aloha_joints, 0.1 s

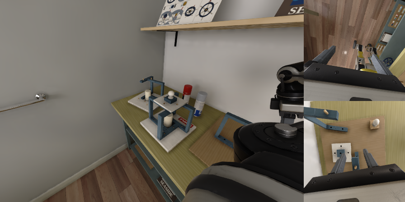R joints 68 141 -83 102 -89 94 -44, -17 -627 1065, -34 -3 -94, -9 100 0, 53. L joints -9 127 23 130 -54 75 -134, 305 263 1133, 0 0 -100, 0 -100 0, 110. Torso joints 469. Base. Head -40 33. Camera 108 -58 1362, 64 -54 -55, -65 -76 0
[-0.158, 2.218, 0.407, 2.269, -0.948, 1.313, -2.338, 1.00, 1.184, 2.460, -1.449, 1.775, -1.546, 1.643, -0.771, 0.48, 0.469, 0.000, 0.000, 0.000, -0.702, 0.578]

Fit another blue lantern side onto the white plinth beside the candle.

[-0.159, 2.219, 0.407, 2.271, -0.950, 1.310, -2.337, 1.00, 1.219, 2.462, -1.472, 1.674, -1.522, 1.662, -0.714, 0.48, 0.470, 0.000, 0.000, 0.000, -0.702, 0.578]
